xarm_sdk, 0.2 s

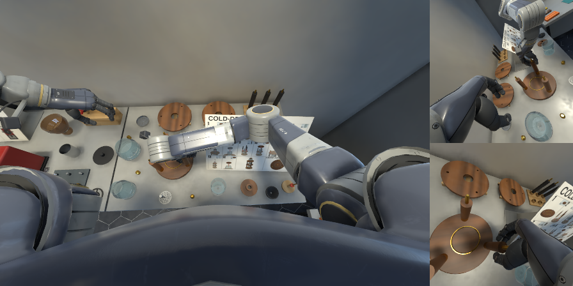R 314 122 134, -21 15 -97, 79 -55 -26, 25, tips 14 26 125, 24 67 125, 6 66 125, -10 43 56, -22 42 51. L 402 372 313, 2 -5 -100, -33 94 -5, 44, tips 15 -17 124, 24 -76 125, 6 -76 125, -10 -41 66, -21 -39 60. Base. Head -3 66. Camera 92 0 766, 41 -2 -91, -5 -100 0
right.set_servo_cartesian([314.0, 122.1, 133.7, -164.9, 0.0, 55.2])
right.set_gripper_position(222)
right.move_thumb(14.3, 26.3, 124.5)
right.move_index(24.2, 66.5, 125.3)
right.move_middle(5.6, 66.4, 125.3)
right.move_ring(-10.3, 42.6, 55.7)
right.move_little(-22.1, 41.9, 51.1)
left.set_servo_cartesian([402.3, 372.4, 313.0, -177.0, 0.2, -160.4])
left.set_gripper_position(391)
left.move_thumb(14.6, -16.9, 123.8)
left.move_index(23.9, -76.0, 125.1)
left.move_middle(6.4, -76.1, 124.9)
left.move_ring(-9.9, -40.5, 66.1)
left.move_little(-21.4, -38.8, 59.7)
base.move(0.0, 0.0, 0.0)
head.move(-2.9, 65.9)

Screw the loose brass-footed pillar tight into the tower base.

right.set_servo_cartesian([314.4, 122.2, 134.2, -164.9, 0.1, 82.2])
right.set_gripper_position(254)
right.move_thumb(14.4, 24.7, 124.6)
right.move_index(24.3, 67.8, 125.3)
right.move_middle(5.6, 68.8, 125.3)
right.move_ring(-10.3, 40.6, 57.7)
right.move_little(-22.1, 41.4, 53.1)
left.set_servo_cartesian([402.5, 372.2, 312.9, -177.0, 0.2, -160.4])
left.move_thumb(14.8, -16.3, 123.8)
left.move_index(23.9, -75.9, 125.1)
left.move_ring(-10.0, -40.2, 65.5)
left.move_little(-20.9, -38.8, 59.1)
